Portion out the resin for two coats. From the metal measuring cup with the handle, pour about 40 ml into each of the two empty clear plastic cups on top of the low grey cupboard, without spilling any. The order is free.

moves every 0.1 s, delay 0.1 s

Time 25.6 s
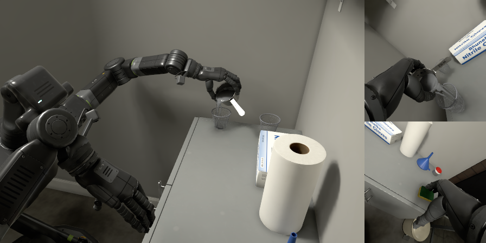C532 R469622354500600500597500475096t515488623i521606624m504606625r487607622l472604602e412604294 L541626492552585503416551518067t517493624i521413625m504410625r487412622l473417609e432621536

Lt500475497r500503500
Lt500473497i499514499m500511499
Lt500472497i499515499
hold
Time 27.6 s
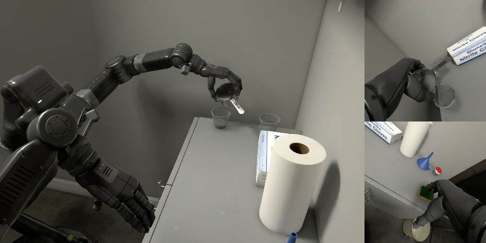C532 R469622354500600500597500475096t515488623i521606624m504606625r487607622l472604602e412604294 L542626492540591490409541511067t517493624i521414625m503411625r487413622l473417609e434618534

hold
hold
Lt500475498i499512500
hold
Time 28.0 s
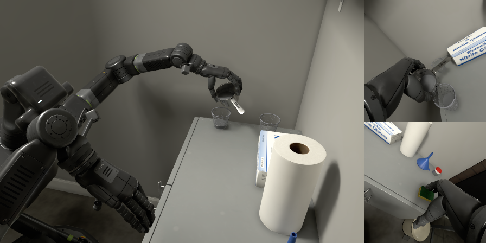C532 R469622354500600500597500475096t515488623i521606624m504606625r487607622l472604602e412604294 L542626492539591490409540511067t517493624i521414625m504411625r487413622l473417609e434618534

hold
hold
Lt500473497i499514499
hold
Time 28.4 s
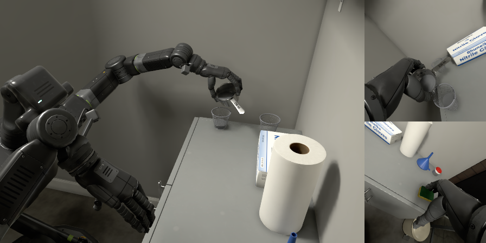C532 R469622354500600500597500475096t515488623i521606624m504606625r487607622l472604602e412604294 L542626492539591490409540511067t517493624i521413625m504411625r487413622l473417609e434618534

Lt500472497i499515499m500511499
hold
hold
hold
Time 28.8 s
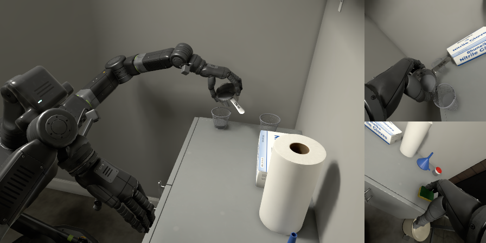C532 R469622354500600500597500475096t515488623i521606624m504606625r487607622l472604602e412604294 L542626492539591490409540511067t517493624i521414625m503411625r487413622l473417609e434618534

L498497499502500501500t500473497i500513499m501510499
L497497499504499501500
L497497499507499499500
L497498499509499498500
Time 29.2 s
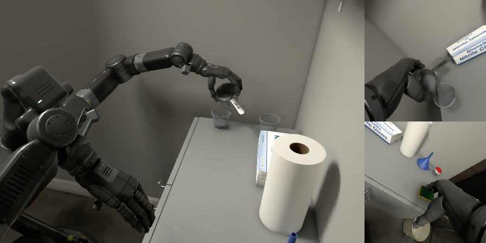C532 R469622354500600500597500475096t515488623i521606624m504606625r487607622l472604602e412604294 L541626492539592493409539512067t517493624i522414625m504410625r487413622l473417609e435617534

L497498499509499497500t500475497i499513500
L497498498509499496500
L497498498508500495500
L497498498507500495500
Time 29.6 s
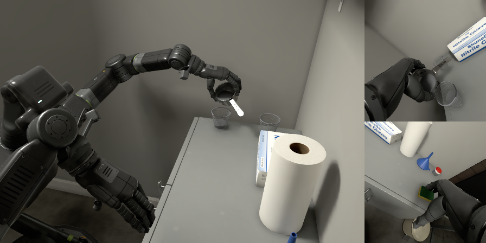C532 R469622354500600500597500475096t515488623i521606624m504606625r487607622l472604602e412604294 L541626492543590505410542516067t517493624i522413625m504410625r487413622l473417609e434617534

L497499498505500496500
L498499498504500497500t500476498i499512500
L498499499503500498500m500509499
L498498499t500477498
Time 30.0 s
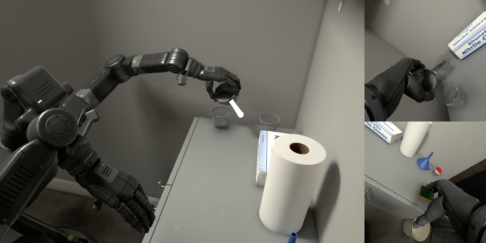C532 R469622354500600500597500475096t515488623i521606624m504606625r487607622l472604602e412604294 L541626492547587511413545519067t517493624i522413625m504410625r487413622l473417609e434617534

Lt500476498
Lt500474497i499513499m501510499
L499497499500500499500i499514499
hold
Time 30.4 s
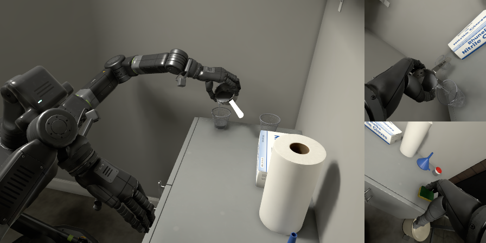C532 R469622354500600500597500475096t515488623i521606624m504606625r487607622l472604602e412604294 L540626492548587512413545519067t517493624i521414625m504411625r487413622l473417609e434618534

hold
Lt500475498i499512500
hold
hold
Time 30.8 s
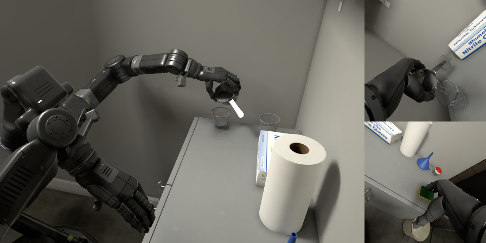C532 R469622354500600500597500475096t515488623i521606624m504606625r487607622l472604602e412604294 L541626492548587512413546519067t517493624i521413625m504411625r487413622l473417609e434618534

hold
Lt500474497i499514499
Lt500472497
Li499515499m500511499
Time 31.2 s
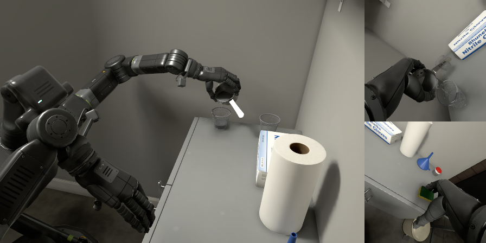C532 R469622354500600500597500475096t515488623i521606624m504606625r487607622l472604602e412604294 L541626492548587512413546519067t517493624i521414625m504411625r487413622l473417609e434618534

L499498500498500502500i499514499
L500498501495500504500t500473497
L500497501492500506500m501510499
L500497501491500507500
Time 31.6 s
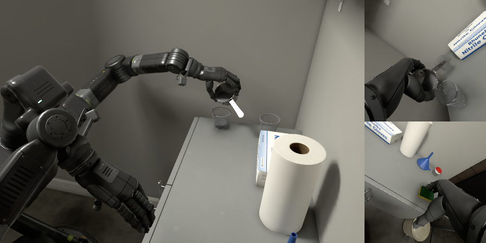C532 R469622354500600500597500475096t515488623i521606624m504606625r487607622l472604602e412604294 L541626492545589508412543517067t517493624i521414625m503411625r487413622l473417609e434617534

L500497501491500507500
L500497501493500506500t500475498i499513500
L499498501496500503500
L499498500
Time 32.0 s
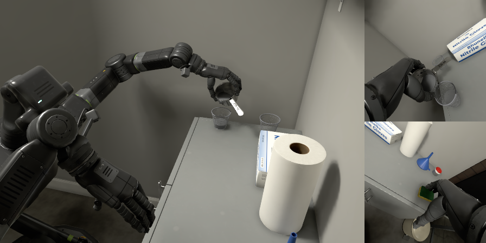C532 R469622354500600500597500475096t515488623i521606624m504606625r487607622l472604602e412604294 L541626493537593498408537513067t517493624i521414625m504411625r487413622l473417609e435615533

Lt500473497
L499497499500500500500t500471497i499515499m500511499
Lt500470496
hold
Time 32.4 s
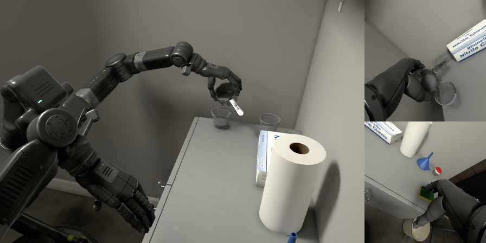C532 R469622354500600500597500475096t515488623i521606624m504606625r487607622l472604602e412604294 L541626493536593497408537513067t517493624i521414625m504411625r487413622l473417609e435615533

Lm501511499
hold
Lt500472497
hold
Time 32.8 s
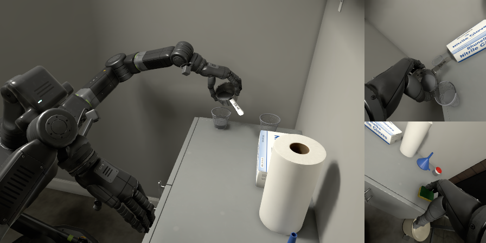C532 R469622354500600500597500475096t515488623i521606624m504606625r487607622l472604602e412604294 L541626493536593497408537513066t517493624i521414625m504411625r487413622l473417609e435615533

Lt500473497i499514499m501510499
hold
hold
hold
